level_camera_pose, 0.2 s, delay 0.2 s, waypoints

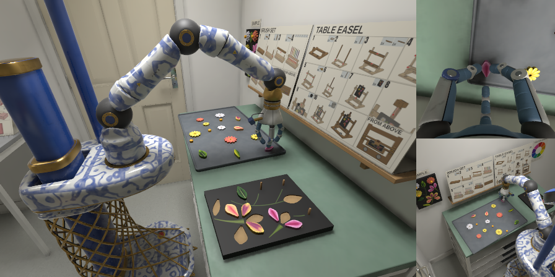R 220 418 697, 0 100 0, 7 0 100, 38, tips 0 -17 147, 15 9 146, -40 24 146. Base. Camera 470, -3 49 87, 100 6 0
R555605424500600500507500600038t500500500i500500500m500500500 B500500500

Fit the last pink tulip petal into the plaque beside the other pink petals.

R555610424500600500506500600038
